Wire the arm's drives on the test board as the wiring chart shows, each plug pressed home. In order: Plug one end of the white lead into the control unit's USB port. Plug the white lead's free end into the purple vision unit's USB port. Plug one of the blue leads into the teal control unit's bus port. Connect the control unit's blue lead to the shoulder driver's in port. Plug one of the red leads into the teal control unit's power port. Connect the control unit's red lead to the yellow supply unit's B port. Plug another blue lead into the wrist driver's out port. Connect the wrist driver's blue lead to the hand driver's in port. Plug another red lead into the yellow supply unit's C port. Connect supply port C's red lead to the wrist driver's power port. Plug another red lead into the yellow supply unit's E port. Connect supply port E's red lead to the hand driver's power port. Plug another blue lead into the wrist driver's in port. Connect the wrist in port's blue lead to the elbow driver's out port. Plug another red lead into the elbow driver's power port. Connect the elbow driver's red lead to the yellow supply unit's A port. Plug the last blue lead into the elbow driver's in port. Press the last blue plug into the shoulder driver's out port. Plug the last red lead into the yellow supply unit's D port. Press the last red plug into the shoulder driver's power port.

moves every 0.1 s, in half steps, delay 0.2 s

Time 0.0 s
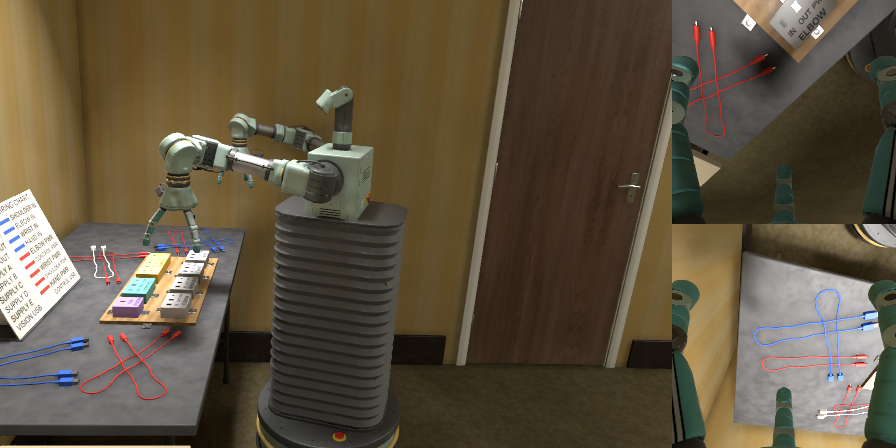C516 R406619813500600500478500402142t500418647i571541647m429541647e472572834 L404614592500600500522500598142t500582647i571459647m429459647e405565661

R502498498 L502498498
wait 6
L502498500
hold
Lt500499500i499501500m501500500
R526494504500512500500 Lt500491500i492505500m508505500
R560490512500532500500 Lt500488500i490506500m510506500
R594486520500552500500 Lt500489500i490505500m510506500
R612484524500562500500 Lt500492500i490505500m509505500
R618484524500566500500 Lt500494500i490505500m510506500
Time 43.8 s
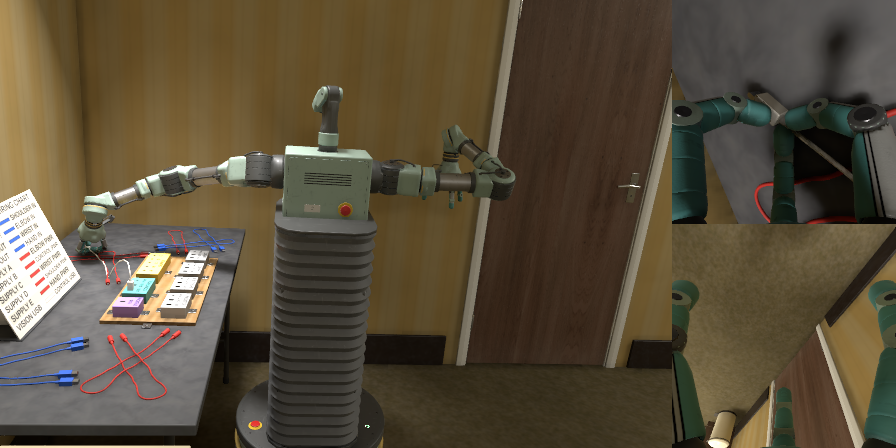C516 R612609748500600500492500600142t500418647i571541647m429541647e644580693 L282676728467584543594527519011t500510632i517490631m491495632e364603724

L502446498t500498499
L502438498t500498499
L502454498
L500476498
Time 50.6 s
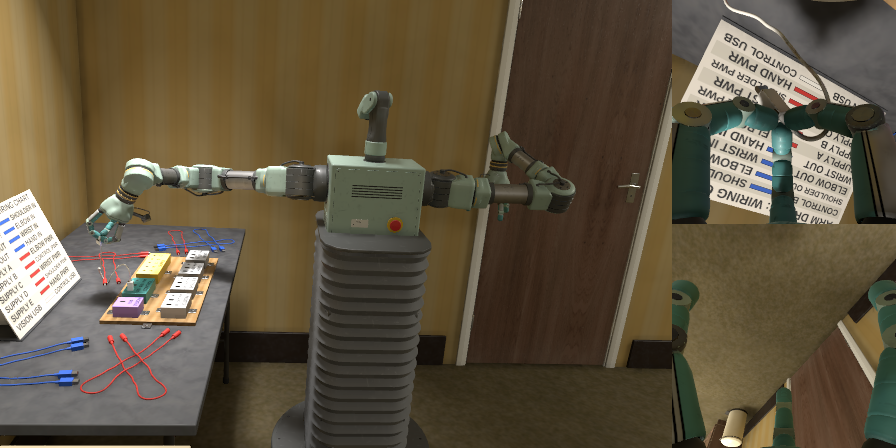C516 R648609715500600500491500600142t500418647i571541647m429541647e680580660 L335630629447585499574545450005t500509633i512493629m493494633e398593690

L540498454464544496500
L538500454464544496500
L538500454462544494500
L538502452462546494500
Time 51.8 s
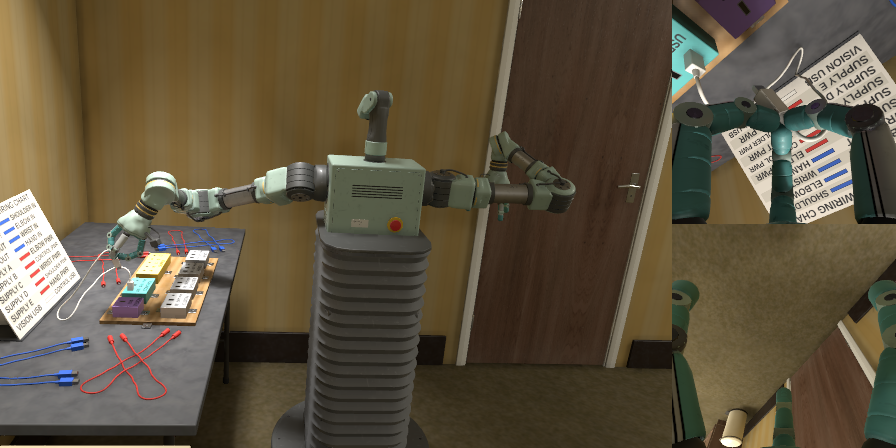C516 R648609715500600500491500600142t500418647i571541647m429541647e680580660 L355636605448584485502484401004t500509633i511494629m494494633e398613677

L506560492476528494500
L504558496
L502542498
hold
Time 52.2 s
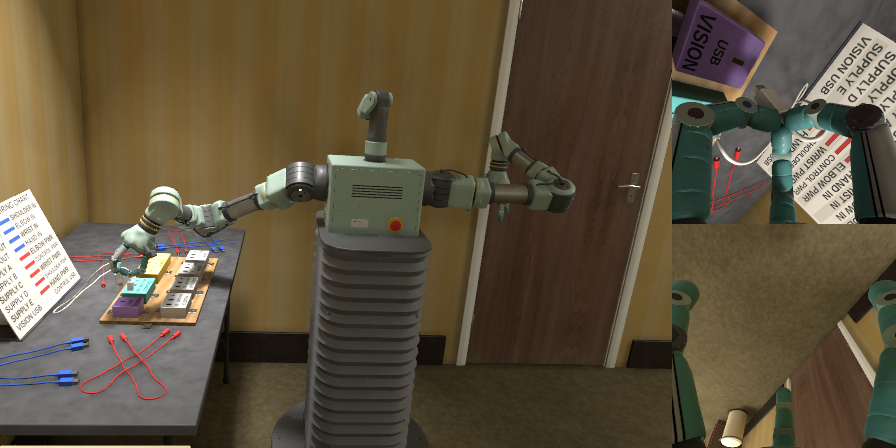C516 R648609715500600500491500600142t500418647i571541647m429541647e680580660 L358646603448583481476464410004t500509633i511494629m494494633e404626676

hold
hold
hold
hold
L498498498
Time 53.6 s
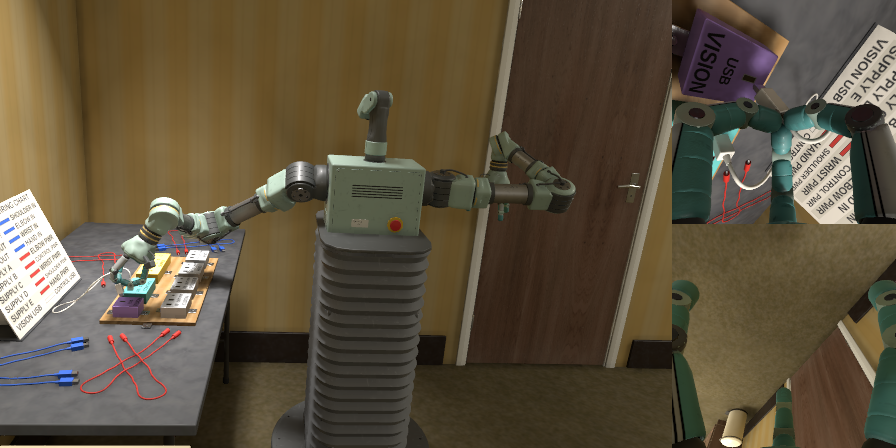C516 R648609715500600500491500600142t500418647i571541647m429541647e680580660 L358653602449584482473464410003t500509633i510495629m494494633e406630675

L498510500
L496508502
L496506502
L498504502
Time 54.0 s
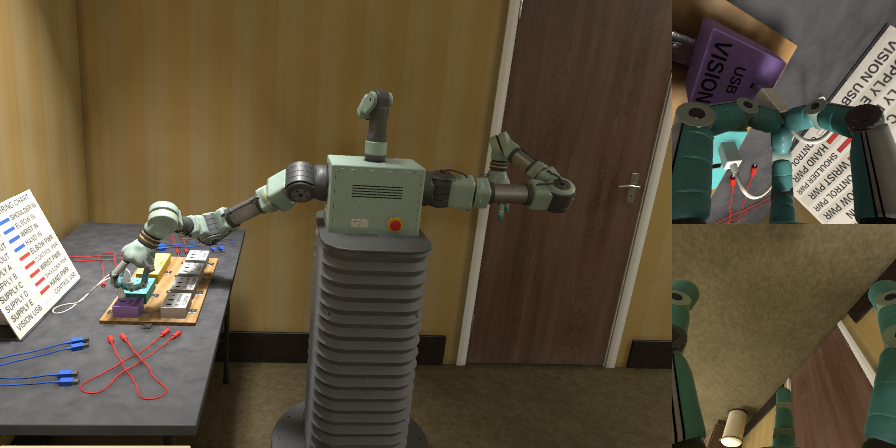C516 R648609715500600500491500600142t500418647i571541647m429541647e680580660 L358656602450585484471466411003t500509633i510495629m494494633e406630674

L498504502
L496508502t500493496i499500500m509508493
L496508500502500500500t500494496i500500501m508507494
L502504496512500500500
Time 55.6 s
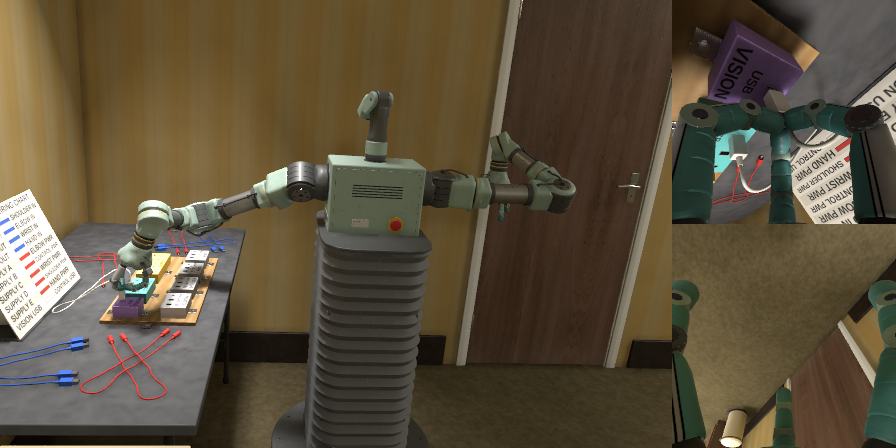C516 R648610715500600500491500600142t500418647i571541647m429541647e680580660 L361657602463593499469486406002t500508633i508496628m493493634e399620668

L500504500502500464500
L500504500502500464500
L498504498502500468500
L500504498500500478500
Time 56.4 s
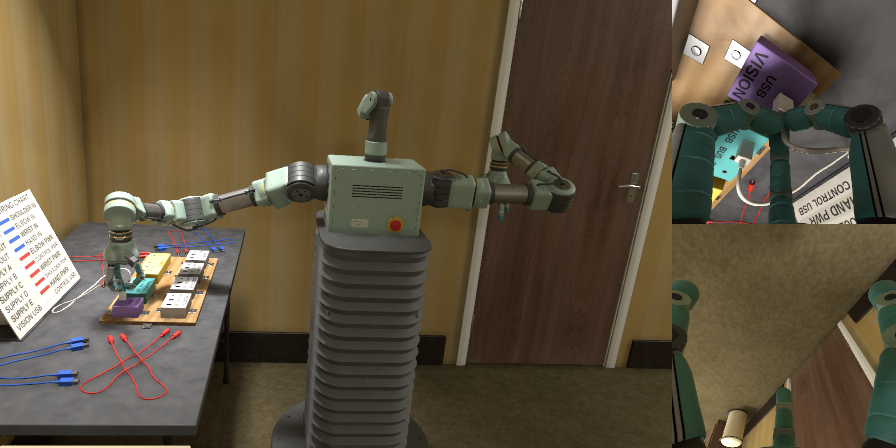C516 R648609715500600500491500600142t500418647i571541647m429541647e680580660 L361657602499600500466500406002t500508633i508495628m494492634e395614661

L504506498t500489492i495503496m515513486
Lt500488492i494504496m515514486
L504508498i493504495m516514485
L504512498
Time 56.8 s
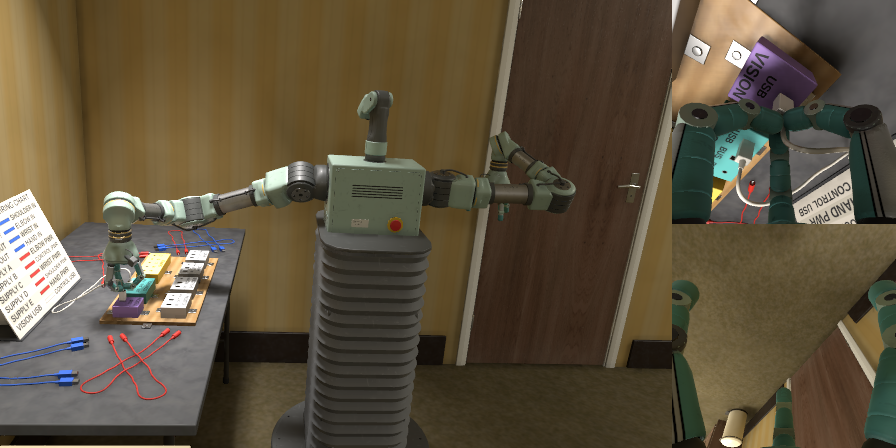C516 R648609715500600500491500600142t500418647i571541647m429541647e680580660 L361657602499600500466500406002t500508633i509495628m494492634e395614661

L502516498
L502520498
L502524500
L502528500
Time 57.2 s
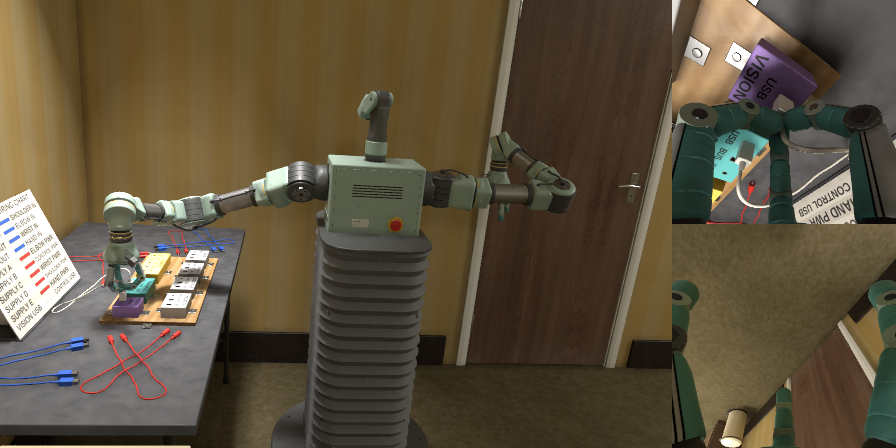C516 R648610715500600500491500600142t500418647i571541647m429541647e680580660 L362658601499600500466500406002t500507633i509495628m494492634e395614661

L502524500
L504526500
hold
hold
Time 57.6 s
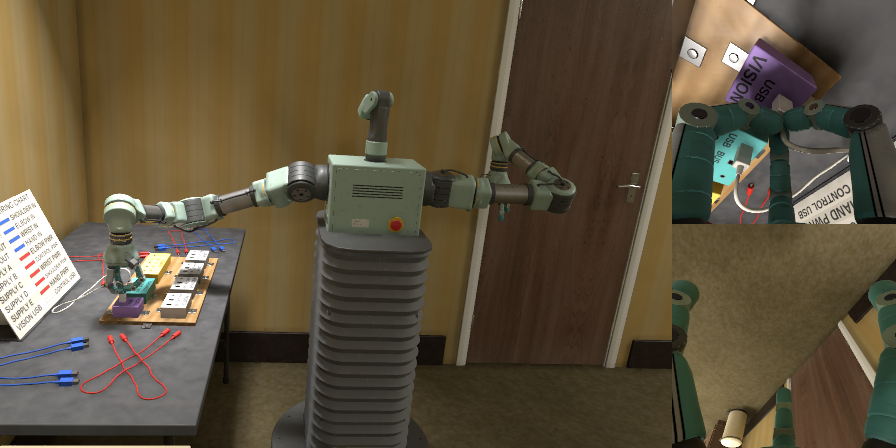C516 R648610715500600500491500600142t500418647i571541647m429541647e680580660 L361659601498600500466499406003t500507632i509495628m494491634e395615660

L504516502
L504508502i493504496m516513486
Lt500494495i497502498m510510490
L504508500t500505499i503498502m499503496
Lt500512500i508495504m490498498
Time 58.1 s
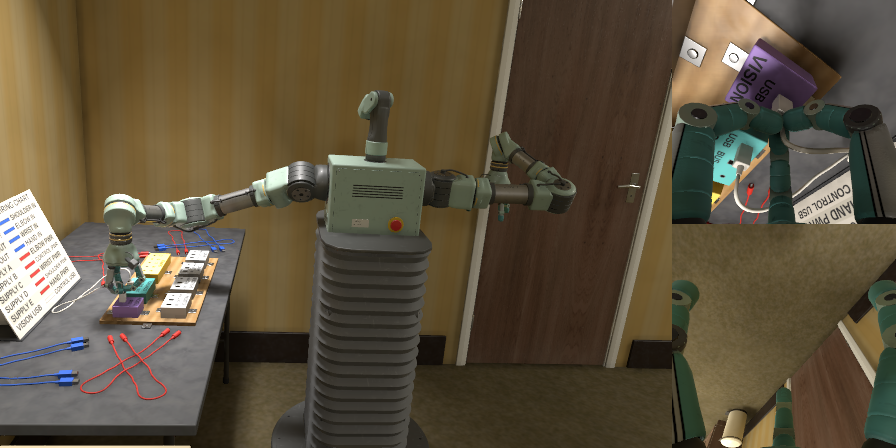C516 R648610715500600500491500600142t500418647i571541647m429541647e680580660 L361659601499600500466499406003t500507632i509495628m494491634e395615660

Lt500513501i509494505m489497500
Lt500511502m488497502
Lt500505501i503499501m490497502
Lt500500501
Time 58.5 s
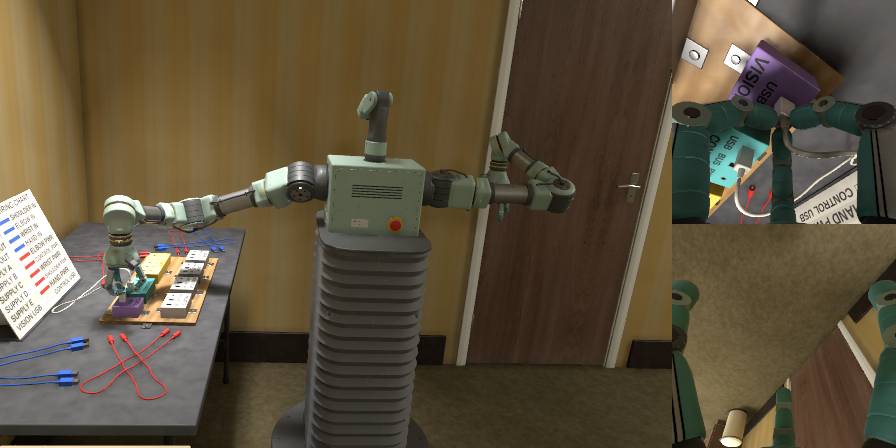C516 R648609715500600500491500600142t500418647i571541647m429541647e680580660 L362660601500600500466500406016t500517632i515491631m488491631e395615661

Lt500498500m497499502
Lm502501501
Lm503501500
hold
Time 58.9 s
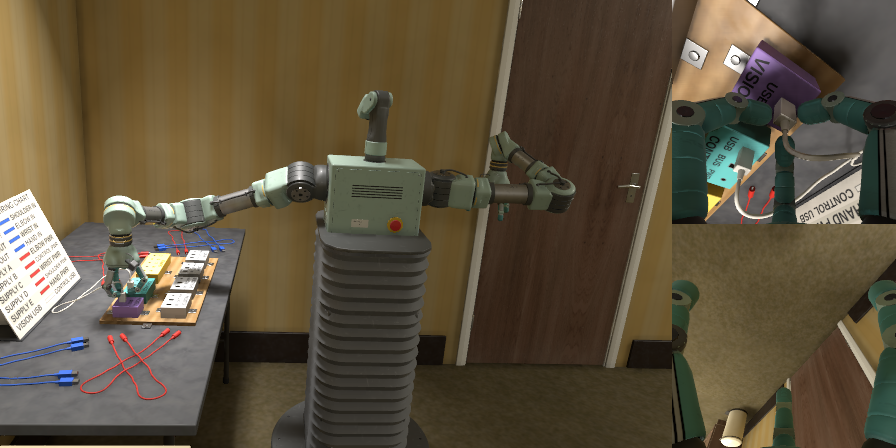C516 R648609715500600500491500600142t500418647i571541647m429541647e680580660 L362660601500600500466500406027t500520633i517490632m479489633e396615661

Lm502500500
Lm501500500
L500492498t500505500i504497500m497498500
L500460498t500513501i511493502m489494501
L500424498t500515506i518489512m482490511
L502398498t500518512i516491512m484491512
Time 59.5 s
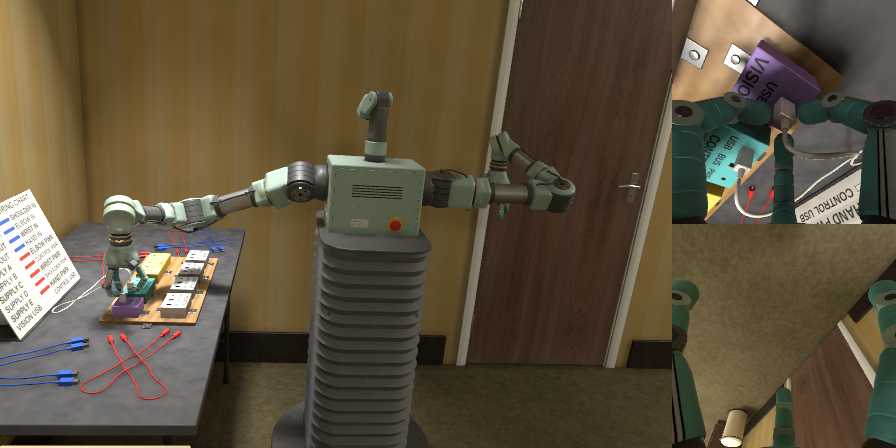C516 R648609715500600500491500600142t500418647i571541647m429541647e680580660 L362659601500600500466500406029t500523633i519489632m481489633e396615661

L502392498i510494509m490494509
L502402498
L502422496t500502502
L502452496
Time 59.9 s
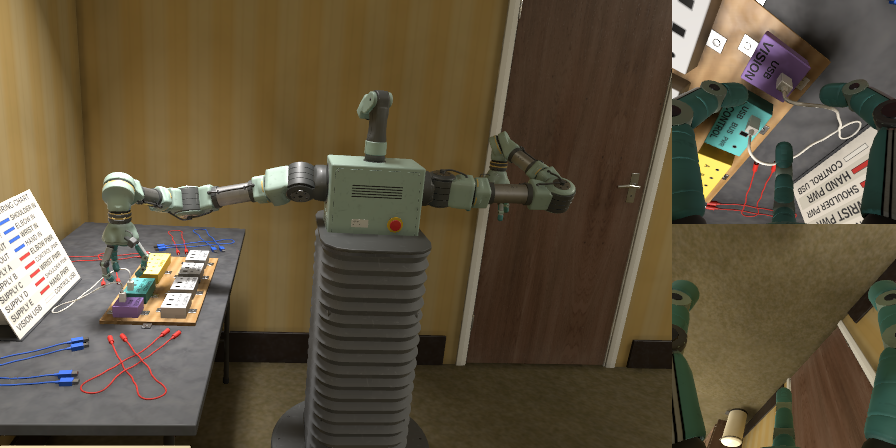C516 R648609715500600500491500600142t500418647i571541647m429541647e680580660 L362642602500600500466499406069t500543645i537479645m463479645e392606661

hold
L500494498
Lt500499500
hold
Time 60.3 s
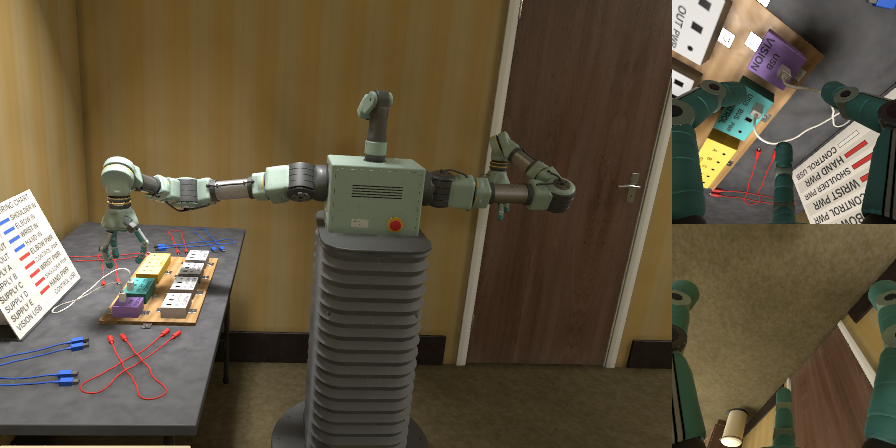C516 R648609715500600500491500600142t500418647i571541647m429541647e680580660 L362634601500600500466500406071t500544646i537478645m463478645e391599660

hold
B495502500
B486506500
B475510500
B466513500
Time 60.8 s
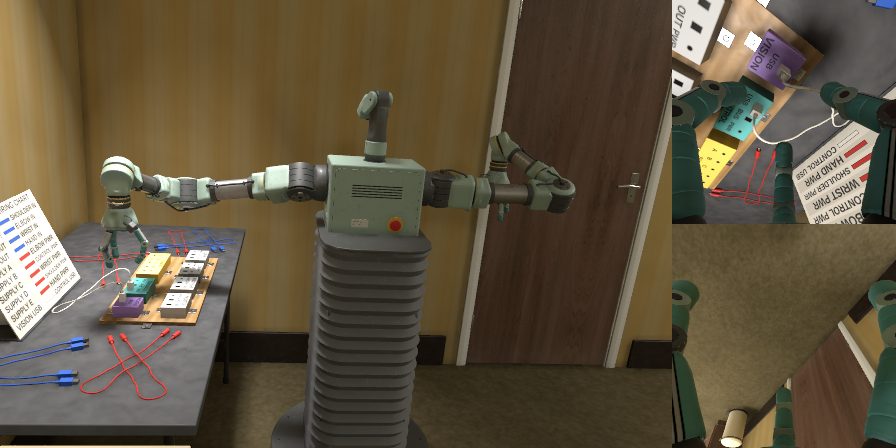C516 R647610714500600499491501600142t500418647i571541647m429541647e679580659 L362634601500600500466500406070t500543646i537478645m463478645e390599659

B457517500
B450520500
B444522500
B441523501
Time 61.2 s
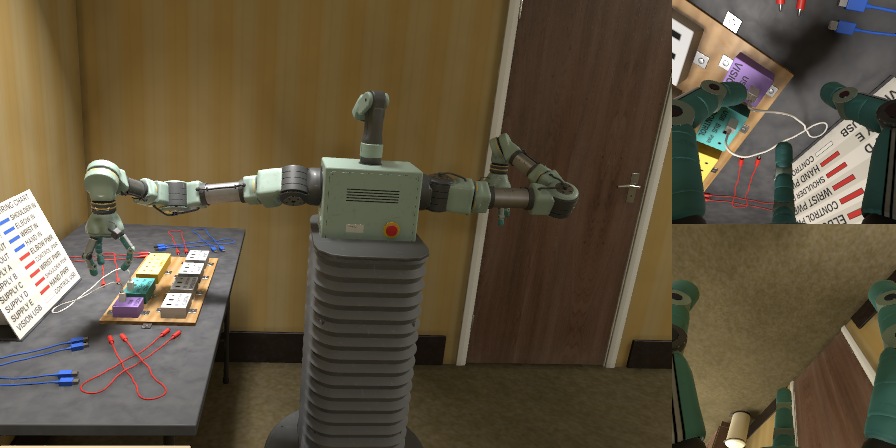C516 R643609697500600500491500600142t500418647i571541647m429541647e675580644 L357634583500600500466500406070t500543646i537478645m463478645e386599644

B438525501
B437525500
B439524500
B442523500
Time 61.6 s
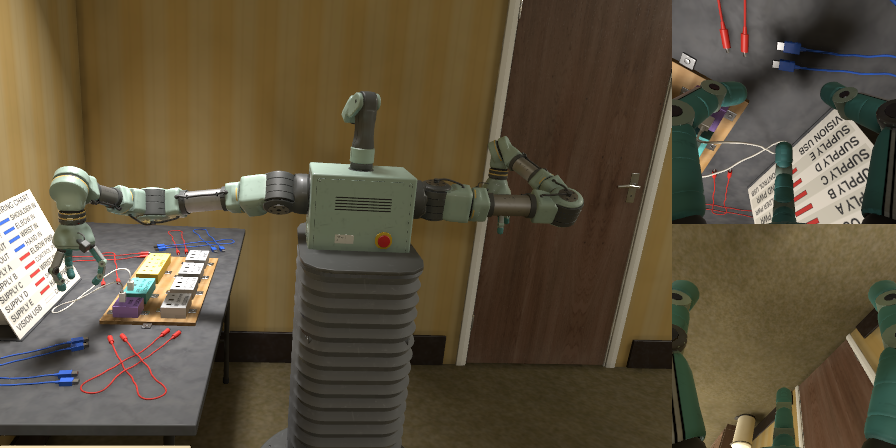C516 R634610670500600500491500600142t500418647i571541647m429541647e668580619 L349634556500600500466500406070t500543646i537478645m463478645e379599619

B446522500
B452519500
B460516500
B468513500
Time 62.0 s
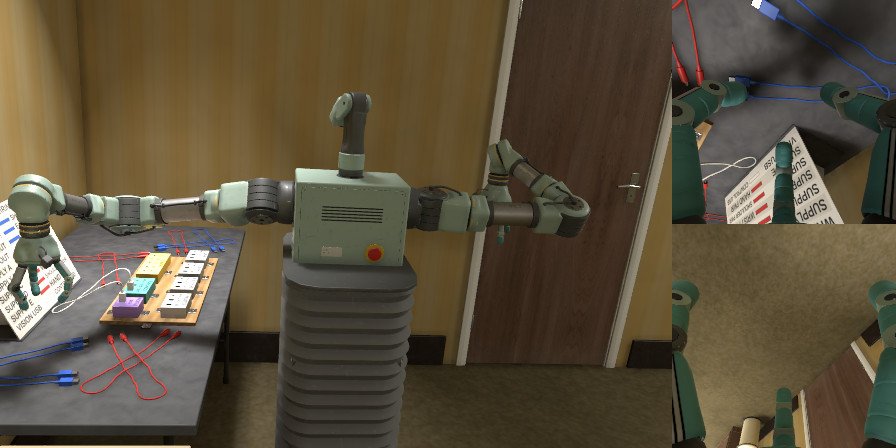C516 R627609645500600500491500600142t500418647i571541647m429541647e660580593 L341634531500600500466500406070t500543646i537478645m463478645e371599593

B478509500
B488504500
hold
hold
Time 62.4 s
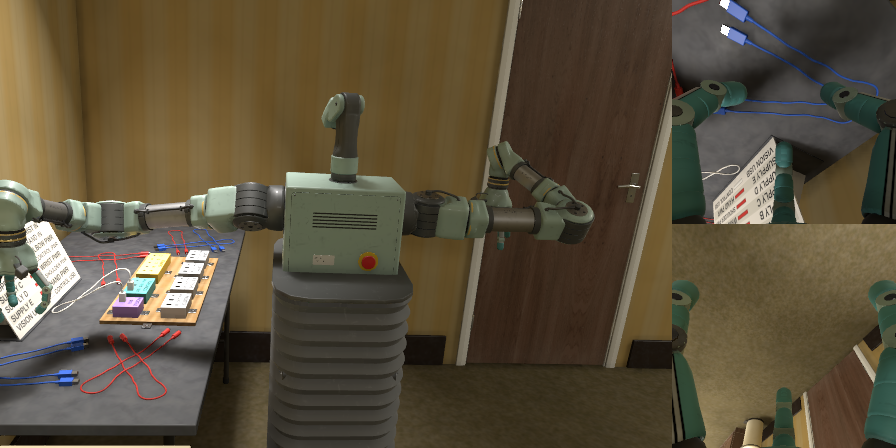C516 R623609631500600500491500600142t500418647i571541647m429541647e656580578 L337634517500600501466501406070t500543646i537478645m463478645e367599578

hold
hold
hold
hold
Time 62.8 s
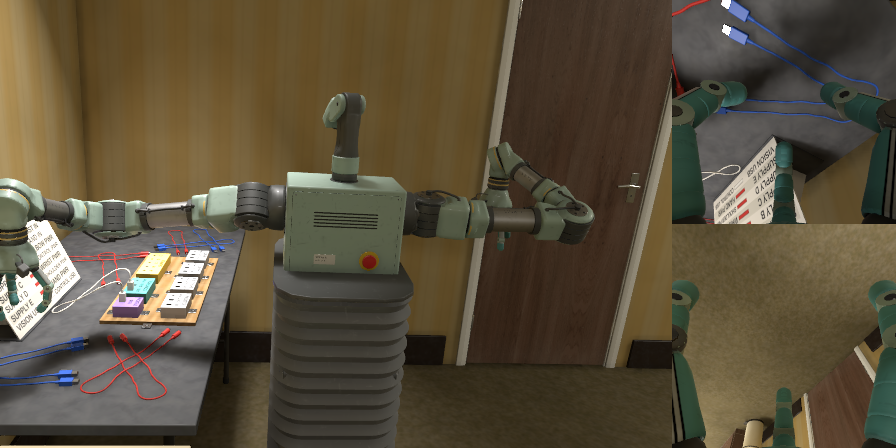C516 R623610633500600499491501600142t500418647i571541647m429541647e655580577 L338634519500600500466500406070t500543646i537478645m463478645e366599577

hold
hold
hold
hold
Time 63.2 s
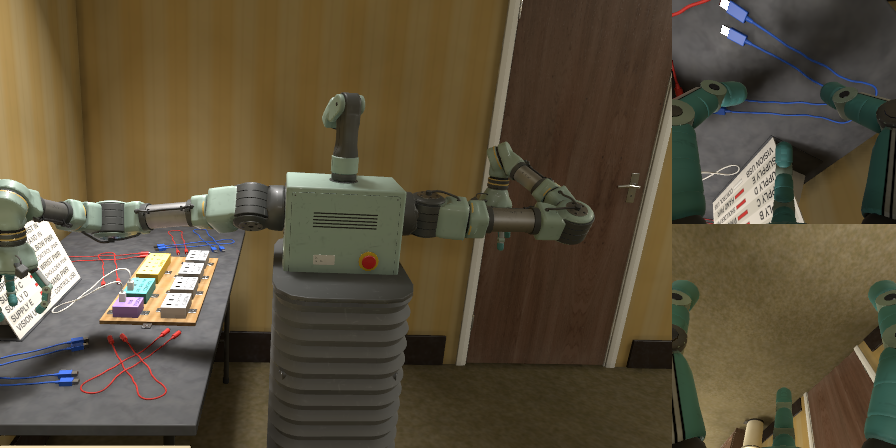C516 R623609632500600500491500600142t500418647i571541647m429541647e655580577 L338634518500600500466500406070t500543646i537478645m463478645e366599577

hold
L506498518504468494500
L510498538506438490500
L512498552506418486500
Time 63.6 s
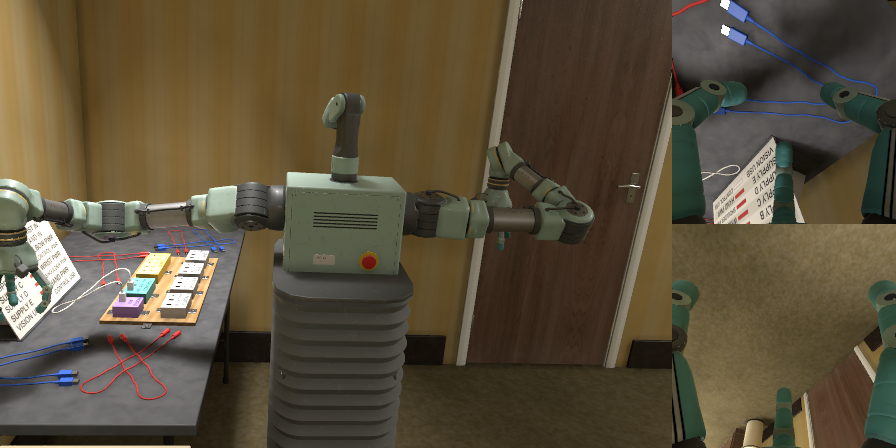C516 R623609632500600500491500600142t500418647i571541647m429541647e655580577 L338634518500600500467500406070t500543646i537478645m463478645e366599577

L512498554504414484500
L512498554504412482500
L512498554502412480500
L512500552500412478500
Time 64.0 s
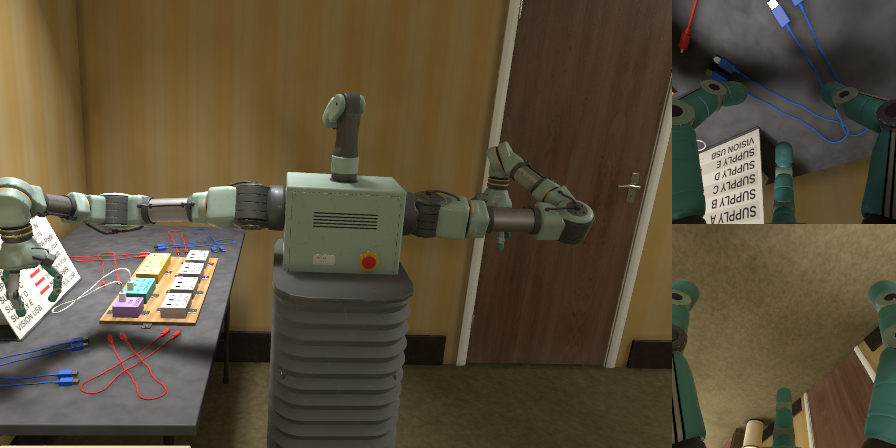C516 R623609632500600500491500600142t500418647i571541647m429541647e655580577 L340634528508600505518504402070t500543646i537478645m463478645e367595583

L514502554498414476500
L512508554496414476500
L512514550494414474500
L510524546492416474500
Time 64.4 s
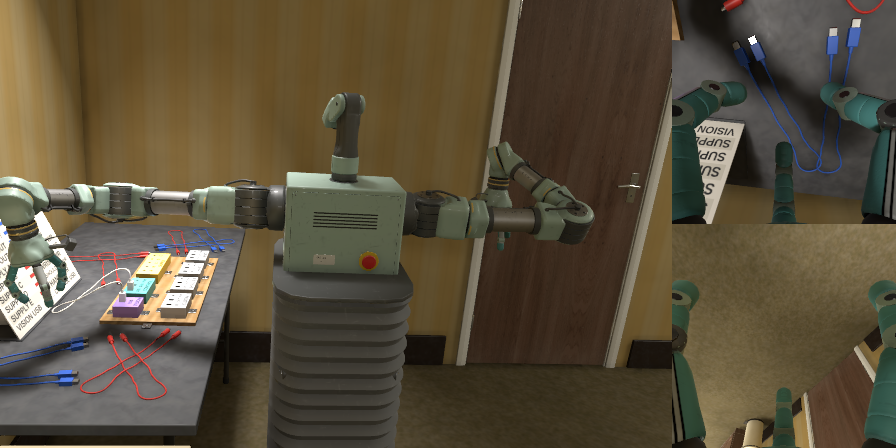C516 R623609632500600500491500600142t500418647i571541647m429541647e655580577 L343635538517598511567497426070t500543646i537478645m463478645e367589590

L510534540490416472500e504490516
L508542534488416470500e504498510
L506548526486416470500
L504552516484418468500
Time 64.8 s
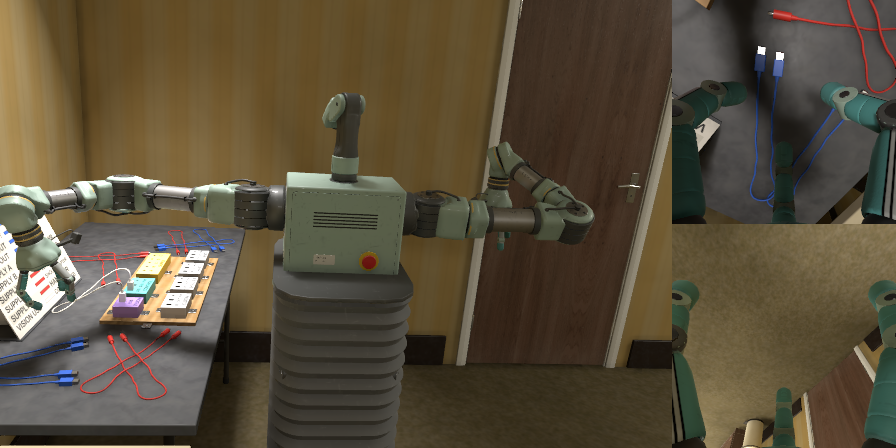C516 R623609632500600500491500600142t500418647i571541647m429541647e655580577 L345640547525595517594480472070t500543646i537478645m463478645e368585595

L502554508482420468500
L500556504480420466500
L500556500480426468500
L500558498486450478500
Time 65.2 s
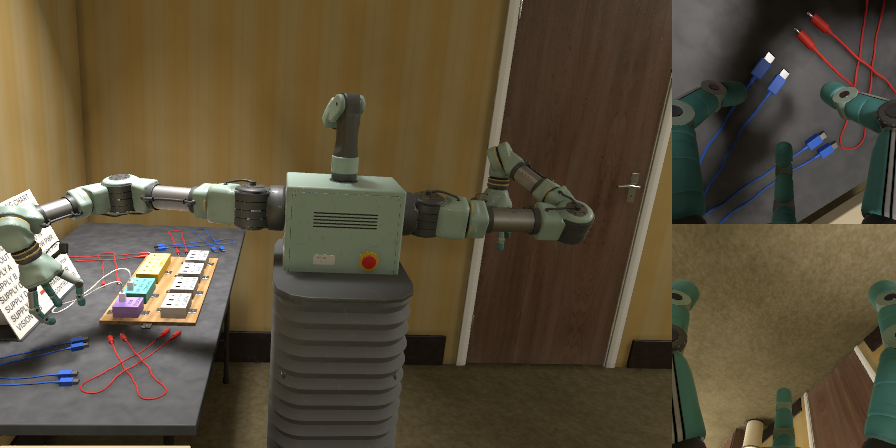C516 R623609632500600500491500600142t500418647i571541647m429541647e655580577 L345650551534591523589461524070t500543646i537478645m463478645e368585592

L500556498494476490500
L500540498
hold
L502502498
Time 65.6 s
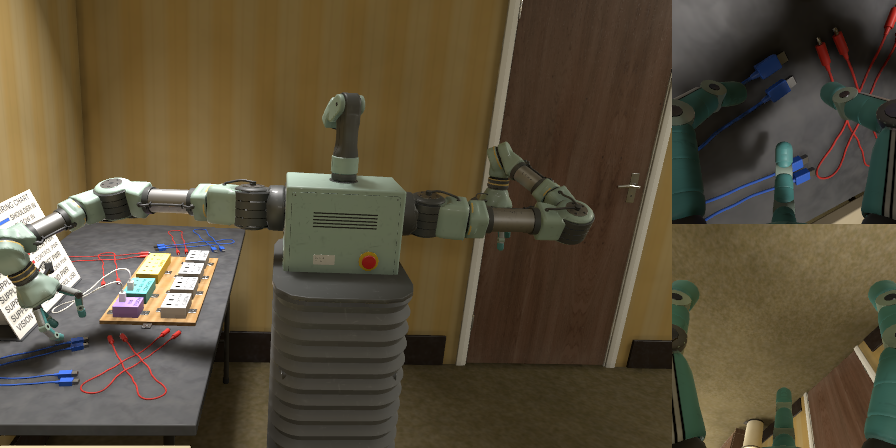C516 R623609632500600500491500600142t500418647i571541647m429541647e655580577 L345661551539588527572453551070t500543646i537478645m463478645e366587586

hold
hold
hold
hold
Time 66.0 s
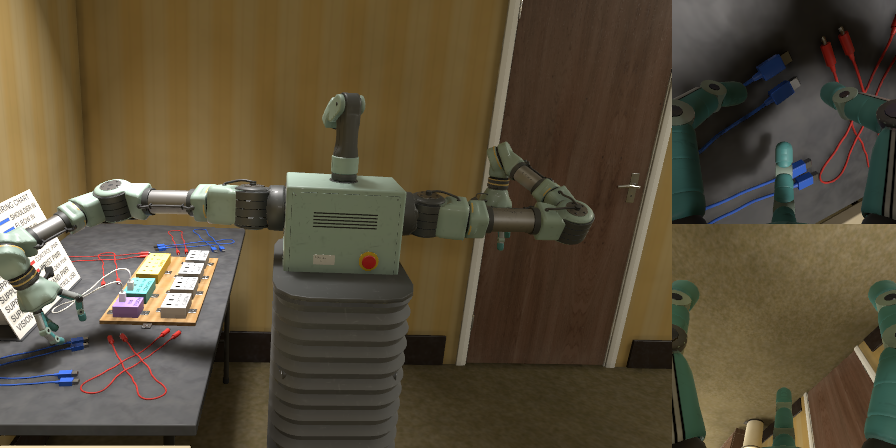C516 R623609632500600500491500600142t500418647i571541647m429541647e655580577 L346662551539588527572453551070t500543646i537478645m463478645e366588585

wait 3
L496502522510506508500
L488510546522510514500
L484516558526512516500
L486518550522510514500
L490522536514506510500
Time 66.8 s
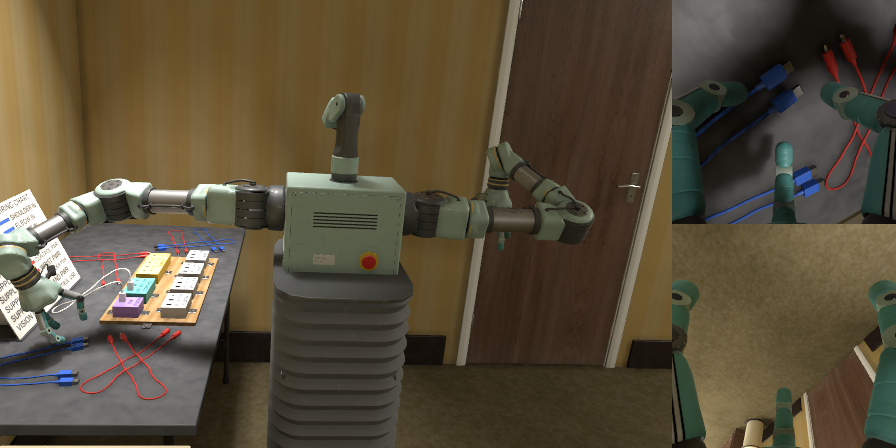C516 R623609632500600500491500600142t500418647i571541647m429541647e655580577 L345663555536588531576453546070t500543646i537478645m463478645e366588587

L494524522
L498524510
L500520502
L506512490
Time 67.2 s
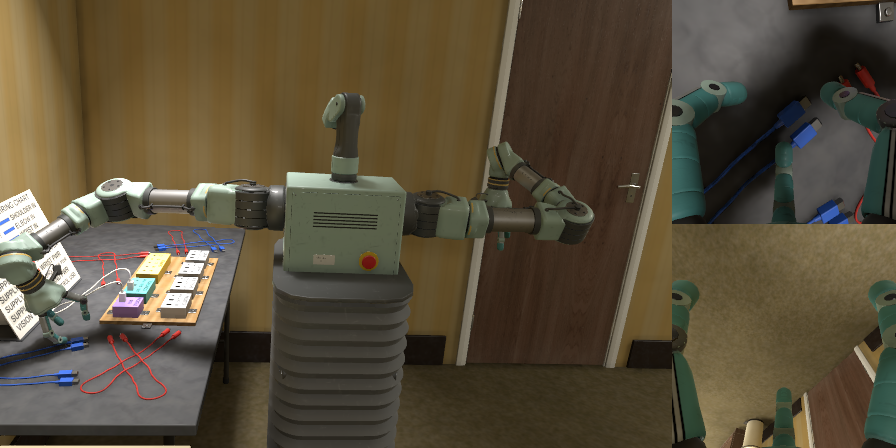C516 R623609632500600500491500600142t500418647i571541647m429541647e655580577 L342667563532587538580454538070t500543646i537478645m463478645e367588588

L512504480
L516500474
L516498476
L512498484
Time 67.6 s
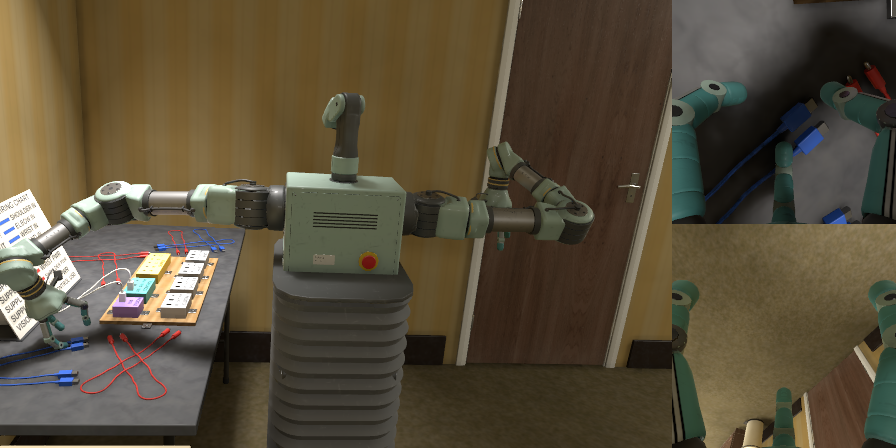C516 R623609632500600500491500600142t500418647i571541647m429541647e655580577 L343670562532587538581454538070t500543646i537478645m463478645e367590586

hold
L502498496
Lt500497496i496502495m504502495
Lt500492492i490506487m510506487
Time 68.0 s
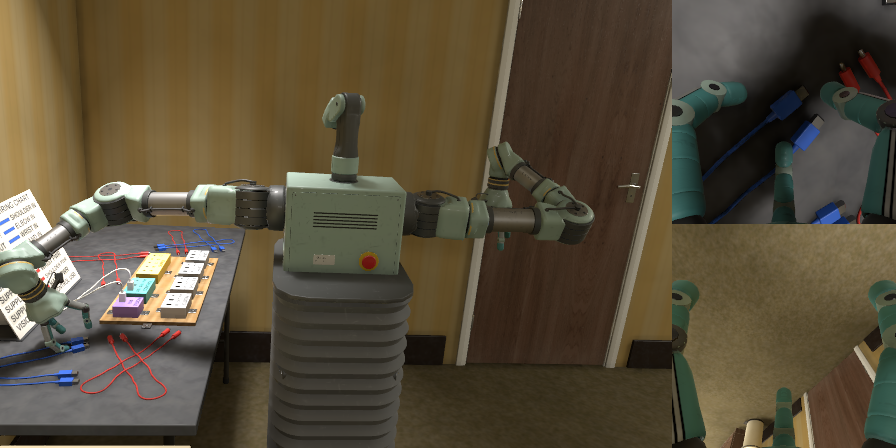C516 R623609632500600500491500600142t500418647i571541647m429541647e655580577 L345670559532587538580454538070t500543646i537478645m463478645e366590586

Lt500489488i490506488m510506488
Lt500489491i491506493m509505493
Li491505498m509505498
Li495503499m505503499
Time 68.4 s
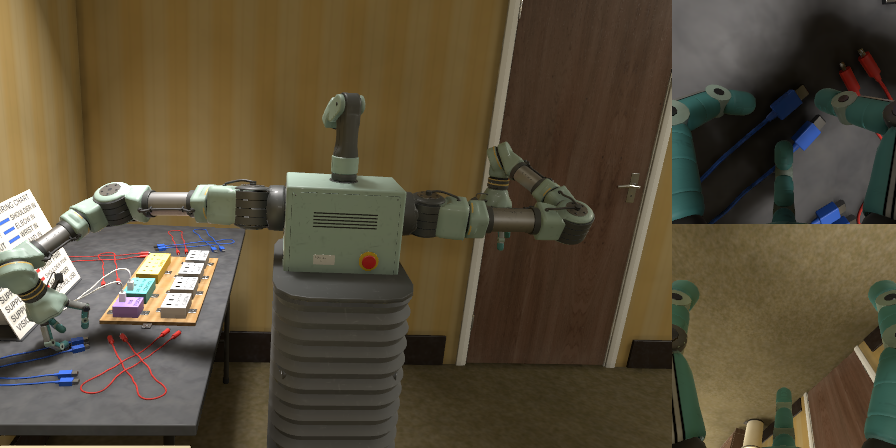C516 R623609632500600500491500600142t500418647i571541647m429541647e655580577 L345670559532587538580454538050t500534638i528484635m472484635e366590585

Lt500497499i495503499m505503499
Lt500495500i496502500m504502500
Lt500493500
Lt500497499i498501499m502501499
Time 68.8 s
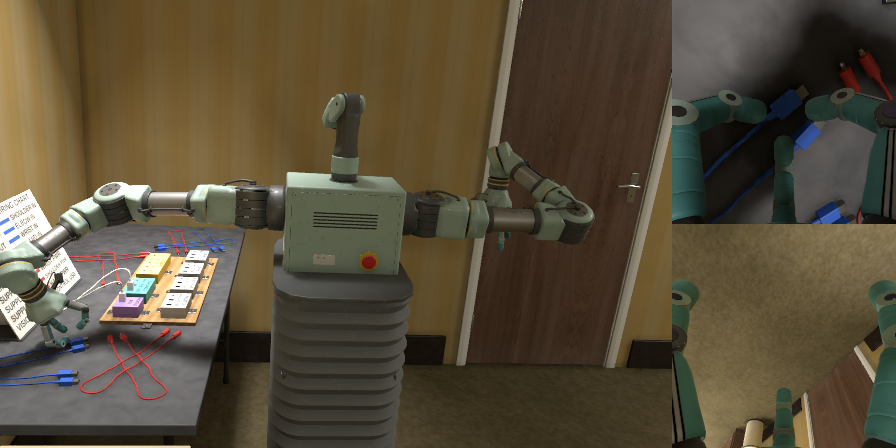C516 R623609632500600500491500600142t500418647i571541647m429541647e655580577 L345670559532587538580454538034t500527633i521488633m479488632e366590585

Lt500498500i499501500m501501500
Lt500500499i498501499m502501499
Lt500498499i495503498m505503498
Lt500499500i499501500m501501500
Lt500499501i502499501m498499501
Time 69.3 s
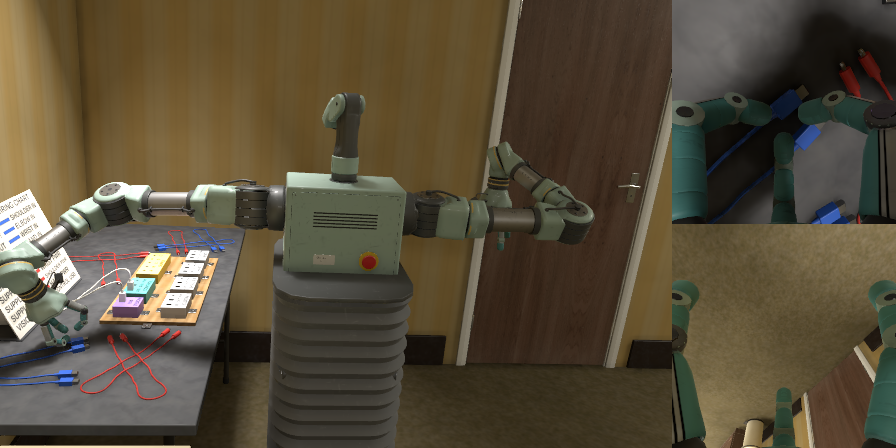C516 R623609632500600500491500600142t500418647i571541647m429541647e655580577 L345670559532587538580454538025t500522632i517490632m483490632e366590585

L500500498496500498500
L500502500492500496500i502499501m498499501
L500506500490500494500e504514512
L500506500488500494500
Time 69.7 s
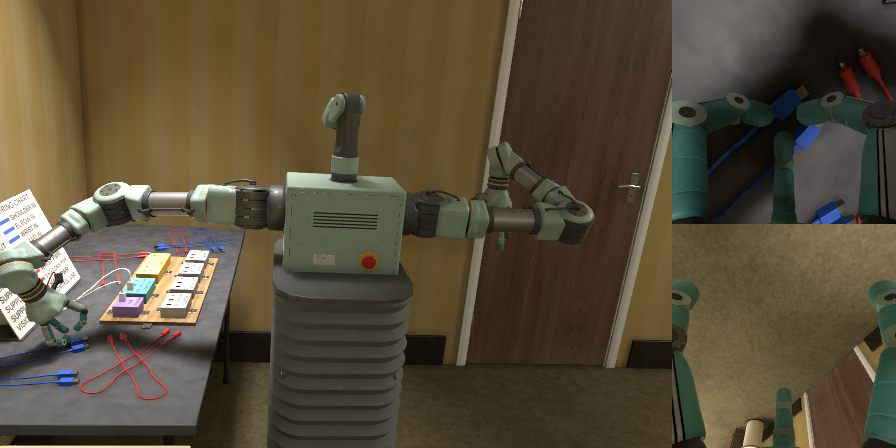C516 R623609632500600500491500600142t500418647i571541647m429541647e655580577 L345670559532587538580454538023t500520633i517490632m483490632e366590585

L500506500488500492500
L498506502488500492500
L498506502488500492500
L498508500488500494500
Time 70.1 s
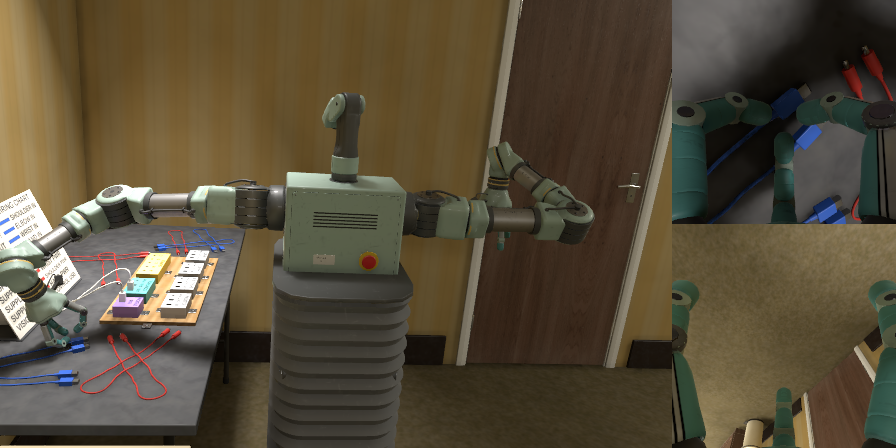C516 R623609632500600500491500600142t500418647i571541647m429541647e655580577 L345672559535588531579454541024t500520633i517490633m483490633e367593588

L500506500490500494500
L500506500
L502504498
L502504496
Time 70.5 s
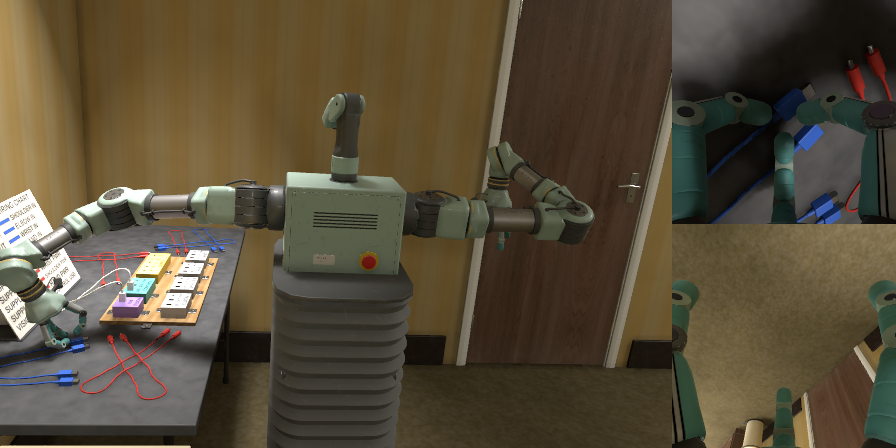C516 R623609632500600500491500600142t500418647i571541647m429541647e655580577 L344674559540588525576453545024t500520633i517490633m483490633e368594589

L502504496
L500506498
L500508500
L500508500
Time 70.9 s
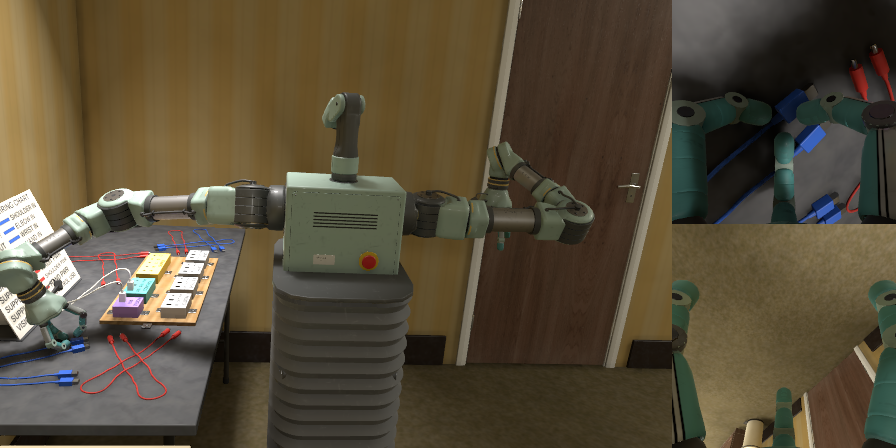C516 R623609632500600500491500600142t500418647i571541647m429541647e655580577 L345675559540588524576453545024t500520633i517490633m483490633e368595588

L502506498
L502506498
hold
hold
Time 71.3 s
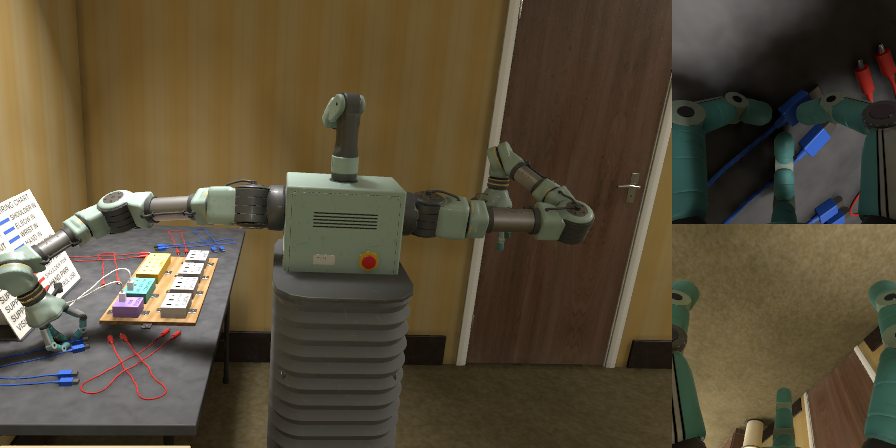C516 R623609632500600500491500600142t500418647i571541647m429541647e655580577 L344676559540588524576453545024t500520633i517491633m483490632e368596588

Li500498501m499499501
Lt500495500i496501501m504502501
hold
Lt500495500i496502500
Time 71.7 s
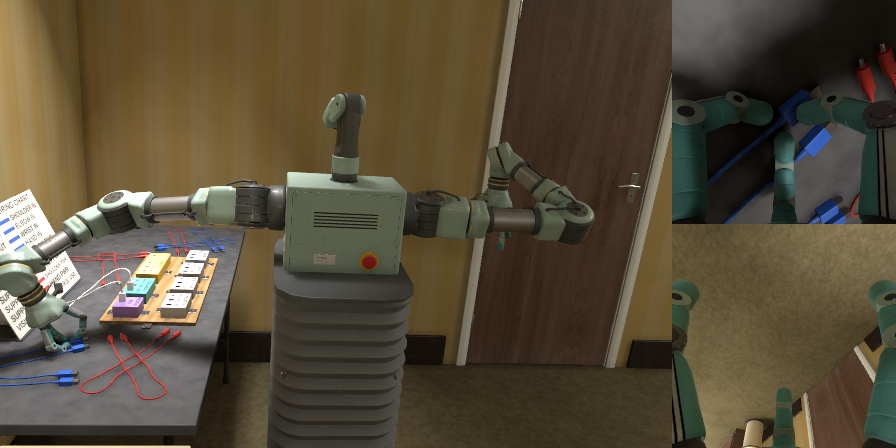C516 R623610632500600500491500600142t500418647i571541647m429541647e655580577 L345677559540588524576453545023t500520633i517491632m483491632e368596588

Li495502500m505502500
Lt500496500i495503500m505503500
Lt500501500i495502500m505503500
Lt500500499i499501499m501501499
